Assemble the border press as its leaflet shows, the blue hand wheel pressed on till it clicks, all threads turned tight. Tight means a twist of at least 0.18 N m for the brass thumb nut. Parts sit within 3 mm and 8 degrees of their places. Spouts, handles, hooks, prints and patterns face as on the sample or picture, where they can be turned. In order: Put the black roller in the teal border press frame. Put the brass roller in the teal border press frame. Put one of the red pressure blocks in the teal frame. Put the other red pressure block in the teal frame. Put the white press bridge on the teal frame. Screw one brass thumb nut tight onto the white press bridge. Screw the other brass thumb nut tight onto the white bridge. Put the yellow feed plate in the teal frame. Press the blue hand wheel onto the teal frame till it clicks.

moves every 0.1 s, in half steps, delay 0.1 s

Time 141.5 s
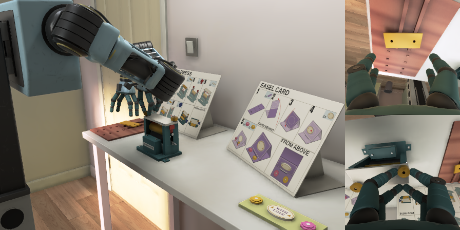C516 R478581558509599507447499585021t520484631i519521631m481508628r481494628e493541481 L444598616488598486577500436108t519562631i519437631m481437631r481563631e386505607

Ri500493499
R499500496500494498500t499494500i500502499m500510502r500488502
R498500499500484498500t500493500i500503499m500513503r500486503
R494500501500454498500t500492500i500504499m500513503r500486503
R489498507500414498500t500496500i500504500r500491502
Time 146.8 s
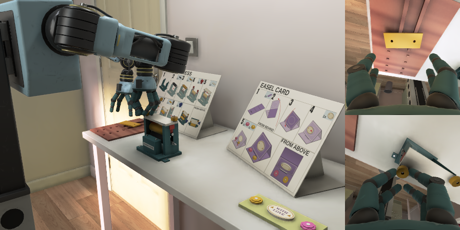C516 R472582552494599489588500452021t519482631i519519631m481510628r481490628e500524485 L444598616488598486577500436108t519562631i519437631m481437631r481563631e386505607

R489498513500646500500t500511496i500485495m500493497r500507497
R492500517500646500500m500493497r500507497
R496498516500644500500t500510496i500488495m500496498r500503498e496524491
R500498516500644500500t500509497i500489496m500499500r500501500e496524491
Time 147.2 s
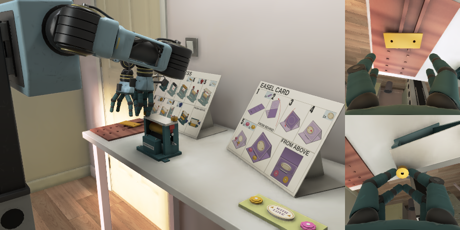C516 R470582555488599497523500403020t519482631i519518631m481507627r481493627e500528483 L444598616488598486577500436108t519562631i519437631m481437631r481563631e386505607

R504498516500644500500i500490496e494524493
R510498514500646500500e494522493
R511498512500646500500i500489496
R515498509500646498500t500508498i500490497
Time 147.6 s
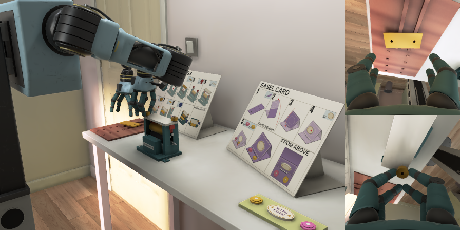C516 R470582559490599507444500417020t519482631i519518630m481507628r481493628e499532481 L444598616488598486577500436108t519562631i519437631m481437631r481563631e386505607

R518498506500644498500m500499500r500501500
R519498501500644498500
R520498497500644500500t500507498i500491497m500501500r500499500
R519500493500646500500t500506498i500492497r500498500
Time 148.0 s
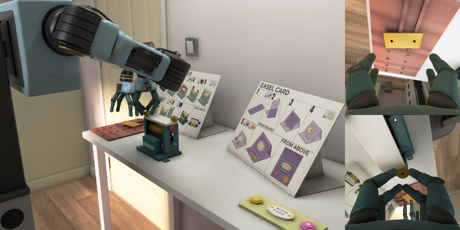C516 R474582561499599512401500486020t518482631i519519631m481507628r481493628e498535481 L444598616488598486577500436108t519562631i519437631m481437631r481563631e386505607

R518500489500644500500t500505499i500493498m500503501r500497501
R515498486500632498500i500494498m500503501r500497501
R511498487500612498500i499493498m500502501r500498501
R506498490501574498500
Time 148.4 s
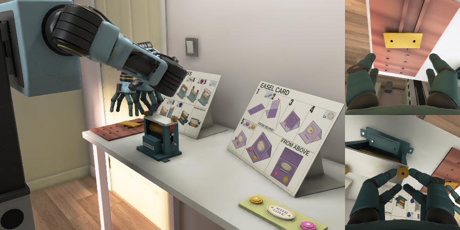C516 R477582559508599508428500569021t518483631i519520631m481510629r481490629e494539482 L444598616488598486577500436108t519562631i519437631m481437631r481563631e386505607

R502500493502538500500t500504498i499493498m500501500
Ri499494498r500499500
Rt500504499i499495499m500502501r500498501
Rt501505499i499492498m500499500r500501500
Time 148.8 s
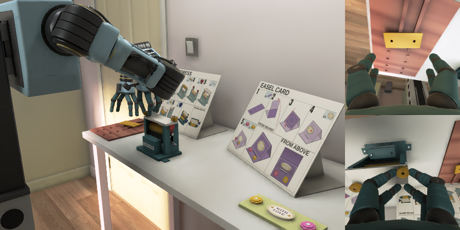C516 R478582558510599507447500585021t518482631i519519631m481511629r481489629e493540482 L444598616488598486577500436108t519562631i519437631m481437631r481563631e386505607

R500498498500500500500t501508498i499487496m500494498r500506498
R500498498500494500500t500504499i500494498m500497499r500503499
R498498499500484500500t499500500i500501500m500501500r500499500
R494498501500454500500t499498500i500503500m500506501r500494501
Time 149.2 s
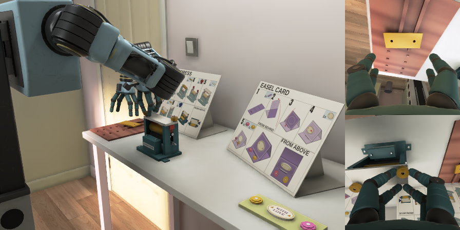C516 R478582559510599507446500584020t519482631i519519631m481508628r481492628e493540482 L444598616488598486577500436108t519562631i519437631m481437631r481563631e386505607

R491498506500414500500t500496500i500504500m500507501r500493501
R485498508500380500500t500494499i500506500m500510501r500490501
R483498506500362500500t500496499i500503500m500509501r500490501
R480498503500354500500t500498500i500501500m500508501r500492501e516482496
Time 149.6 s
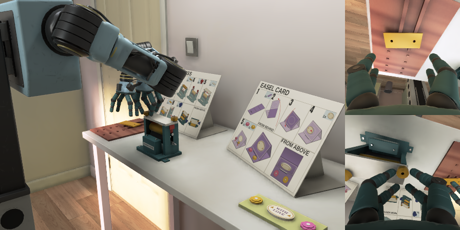C516 R476582560506599510412500548031t518477631i519524631m481516629r481483630e496536481 L444598616488598486577500436108t519562631i519437631m481437631r481563631e386505607

R479500499500352500500i500499500m500505501r500495501
R478500493500350502500
R479498491500350502500m500502501
R482498486500350502500
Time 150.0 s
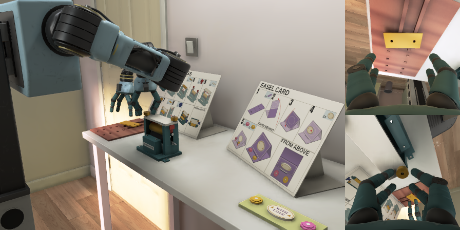C516 R473582560498599511403501476032t518476631i519524631m481522630r481477631e498534481 L444598616488598486577500436108t519562631i519437631m481437631r481563631e386505607

R485498483502350501500
R488498478502350500500
R492498477500350500500
R496498476500352500500
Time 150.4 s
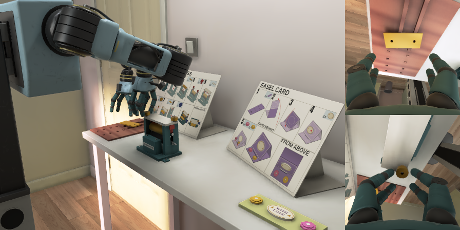C516 R470582558489599506456500410032t518476631i519524631m481523631r481477631e500530482 L444598616488598486577500436108t519562631i519437631m481437631r481563631e386505607

R500498477500352500500
R507498478500352502500
R511498479500350502500
R514498480500350500500
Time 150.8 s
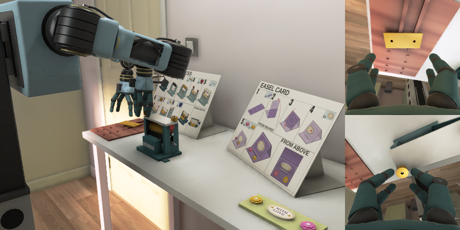C516 R470582554489599496539500408032t518476631i519524631m481524631r481477631e500526484 L444598616488598486577500436108t519562631i519437631m481437631r481563631e386505607

R516498483500350500500
R517498487500350500500
R519498493500350500500e498486507
R520500497500350500500
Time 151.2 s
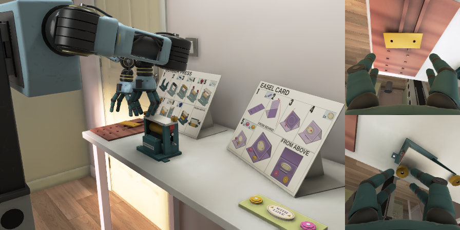C516 R473582552498599488598500480032t518476631i519524631m481524631r481477631e500522486 L444598616488598486577500436108t519562631i519437631m481437631r481563631e386505607

R519500501500350500500
R518500506500350500500
R517498510500350500500
R514498513500352500500t501506500i500495500m500495500r500504500
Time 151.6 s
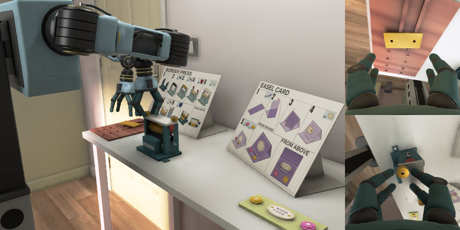C516 R476582552507599490585500553032t518476631i519524631m481524631r481477631e500520486 L444598616488598486577500436108t519562631i519437631m481437631r481563631e386505607

R510498516500352500500
R506498515500358500500t500506500i500495500m500495500r500504500
R502498516500372500500i500495500m500496500r500504500
R501498510500402500500t500509497i500487496m500487496r500512496
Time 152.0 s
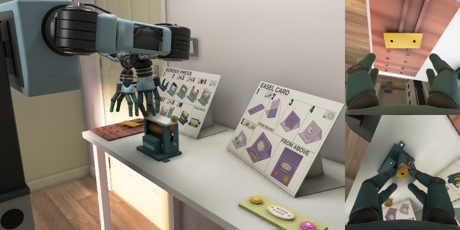C516 R478582556512599499506500600022t519481632i519520631m481519631r481481631e501515486 L444598616488598486577500436108t519562631i519437631m481437631r481563631e386505607

R500498506500442500500t500517492i500475488m500476488r500523489
Rt500519491i500473486m500475487r500524488
R500498498t500515494i500478490m500488494r500512495
Rt500512495i500481492m500495498r500505498
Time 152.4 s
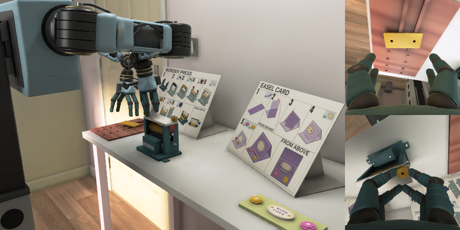C516 R478582557512599503473501596018t519483630i519518631m481505626r481494626e502515486 L444598616488598486577500436108t519562631i519437631m481437631r481563631e386505607

Rt500511496i500483493m500497499r500504499
R499498496500506500500t500510496i500485494m500498499r500502499
R500498492500534500500t499509496i500486494m500499499r500501499
R501498487500568500500t499509497i500487495
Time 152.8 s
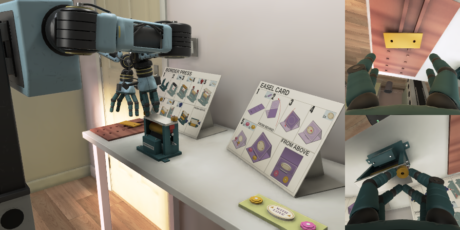C516 R478582557512599502477500597019t519483630i519518631m481506627r481493627e502515486 L444598616488598486577500436108t519562631i519437631m481437631r481563631e386505607

R499498482500604500500
R497498478500630500500t500511496i500483493m500495498r500505498
R492498477500644500500t500512495i500482492m500494497r500506497e492524502
R488498478500650500500t500514495i500480492m500492497r500507497
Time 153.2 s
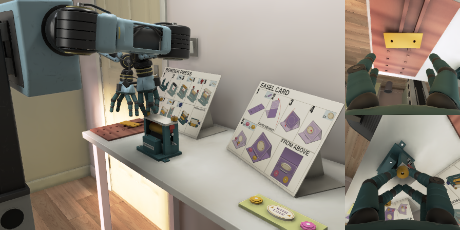C516 R478582555512599496532500595019t518483630i519518631m481506626r481493626e501516486 L443598616488598486577500436108t519562631i519437631m481437631r481563631e386505607

R485498481500650500500m500493497
R482498484500652500500
R481498488500652500500
R480498493500652500500t501512496i500482493m500495498r500505498
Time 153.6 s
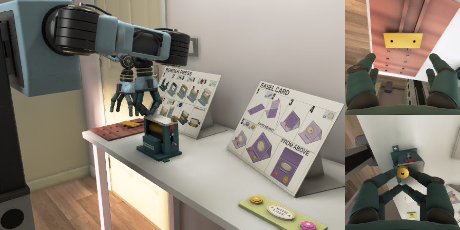C516 R475582552504599489593500536019t518483630i519518631m481505626r481493626e500520486 L444598616488598486577500436108t519562631i519437631m481437631r481563631e386505607

R479498497500652498500
R480498501500652498500t500511497i499483494m500497499r500504499
R481498507500652500500i499484494r500503499
R484498510500652500500t500510496i499485494m500498499r500502499
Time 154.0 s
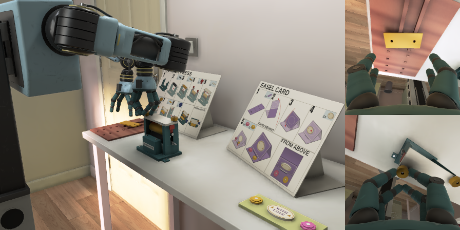C516 R472582552494599489588500452019t519483631i519518631m481506627r481493627e500523485 L444598616488598486577500436108t519562631i519437631m481437631r481563631e386505607

R487498514500652500500t500509497i499487496m500499500r500501500e497528488
R491498515500652500500t500508497i499489496m500501500r500499500
R496498516500652500500t500507498m500502501r500499501
R500498516500652500500i499490497r500498501
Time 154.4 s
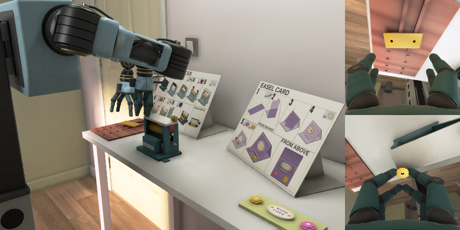C516 R470582555488599498519500402019t518482631i519518631m481507627r481492627e500527483 L444598616488598486577500436108t519562631i519437631m481437631r481563631e386505607

R504498517500652500500r500499500
R508498515500652500500i499490497
R512498514500652500500i499490497
R515498509500652500500
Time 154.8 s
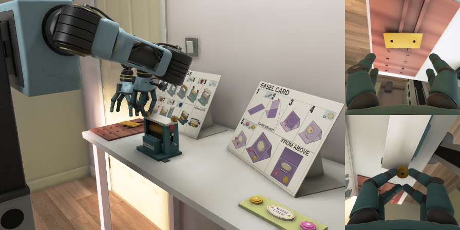C516 R471582559491599509429500430020t518482631i519518631m481508628r481491628e499531481 L444598616488598486577500436108t519562631i519437631m481437631r481563631e386505607

R518498506500652500500e487524499
R519498501500652500500e484526502
R520498497500652500500e481526505
R519498493500650498500
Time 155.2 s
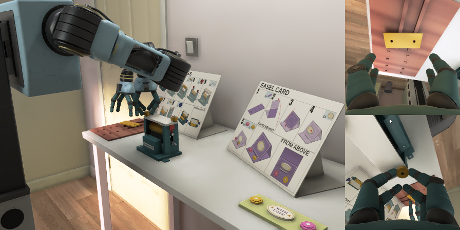C516 R475582560501599512400500510020t518482631i519518631m481508628r481491627e497535481 L444598616488598486577500436108t519562631i519437631m481437631r481563631e386505607

R518498489500636498500
R514498488500618500500t500506498i499490497m500501500r500499501
R508498490500578500500i499490497
R504498493500542500500i499490497
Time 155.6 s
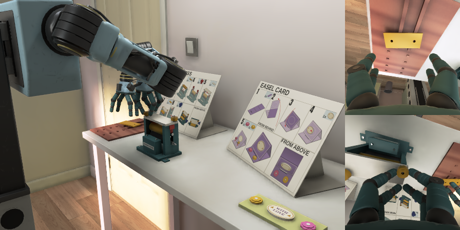C516 R477582559509599508430500572020t518482631i519519631m481508628r481490628e494539482 L443598616488598486577500436108t519562631i519437631m481437631r481563631e386505607

Ri499491496m500501500
Ri499491496
Ri499490496
Rt500507498i499489496m500499500r500501499
R500498498500494500500t500504499i499494499r500501500
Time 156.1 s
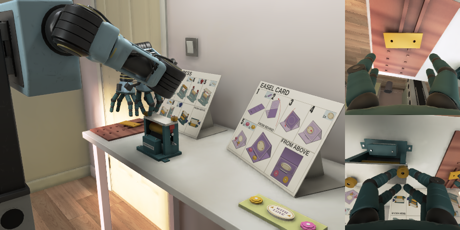C516 R477582559509599508435500576020t518483631i519519631m481509628r481490628e494539482 L444598616488598486577500436108t519562631i519437631m481437631r481563631e386505607

R498498499500484500500t500499500i500500501m500499500r500499500
R494498501500456500500t500498500i500502500m500503500r500497500
R489498505500416500500t500496500i500504500m500505501r500495501
R485498506500382500500t500495499i500506499m500510501r500491501
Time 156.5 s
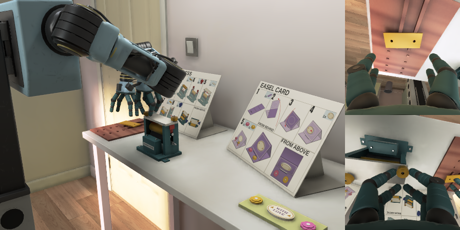C516 R477582560508599509420501560025t518480631i519521631m481511628r481488628e495538482 L444598616488598486577500436108t519562631i519437631m481437631r481563631e386505607

R480498503502364500500t500496500m500510502r500491502
R479498499502358501500i500501500m500509502r500492502
R480498495500356502500m500507501r500494501
R482498492500354500500m500504501r500496501
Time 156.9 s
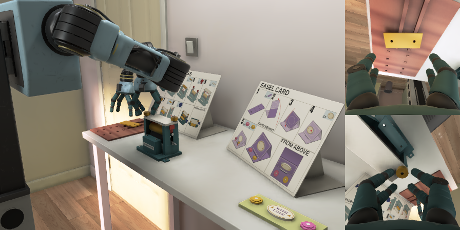C516 R473582560498599512401500485032t518476631i519525631m481521630r481479630e498534481 L444598616488598486577500436108t519562631i519437631m481437631r481563631e386505607

R483500488500354500500m500503501
R484500485500354500500
R485498481500354502500
R491498480500354502500
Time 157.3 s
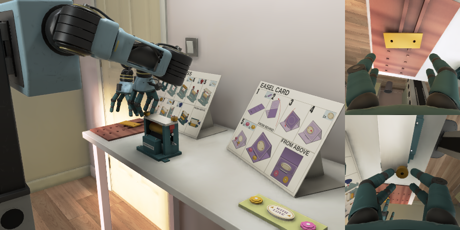C516 R470582559490599506445500416032t518476631i519524631m481524631r481477631e500530482 L444598616488598486577500436108t519562631i519437631m481437631r481563631e386505607

R494498477500354502500e501484510
R498498476502354500500e499486511
R502498477502354500500
R507498478500354500500
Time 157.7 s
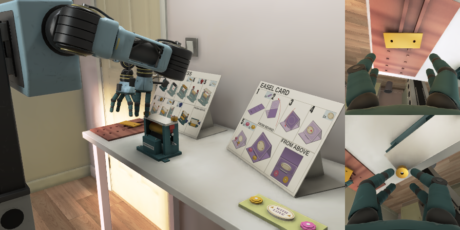C516 R470582555489599497526500404032t518476631i519524631m481524631r481477631e500527483 L444598616488598486577500436108t519562631i519437631m481437631r481563631e386505607

R510498481500354500500
R512498483500354500500
R517498485500354500500
R520498489500354500500
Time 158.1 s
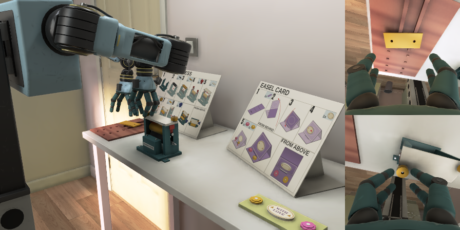C516 R472582552495599490590500455032t518476631i519524631m481524631r481477631e500523485 L444598616488598486577500436108t519562631i519437631m481437631r481563631e386505607

R521498493500356500500
R520498497500356500500
R519500501500354500500
R517498508500354500500
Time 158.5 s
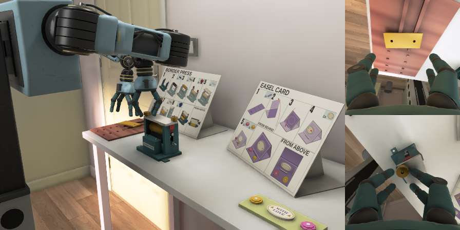C516 R475582552503599489596500527032t518476631i519524631m481524631r481477631e500520486 L444598616488598486577500436108t519562631i519437631m481437631r481563631e386505607

R515500511500354500500
R512498514500354500500t500505500i500495500m500495500r500504500
R508500515500354500500e504490499
R506498515500362500500t500505500i500495500m500495500r500505500e505490497
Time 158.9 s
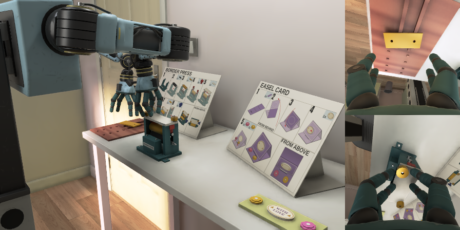C516 R478582555511599496534500594025t518480631i519521631m481521631r481479631e501516486 L444598616488598486577500436108t519562631i519437631m481437631r481563631e386505607

R501498514500376500500t500504500i500495500m500496500r500504500e505496495
R501498510500406500500t500507498i500489497m500490497r500510497e503494497
R499498504500444500500t500515494i500477490m500478490r500521491
Rt500520490i500470484m500473485r500526486
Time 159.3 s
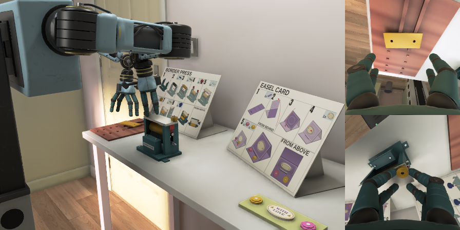C516 R478582557512599503476500597020t519483631i519518631m481510628r481490628e502515486 L444598616488598486577500436108t519562631i519437631m481437631r481563631e386505607

R500498498t500516493i500475488m500484492r500515492
Rt500515494i500477490m500491496r500509496
Rt500513495i500479491m500493497r500507497
R499498496500506500500t500512496i500480492m500494498r500506498
R500498494500532500500i500481493m500495498r500505498
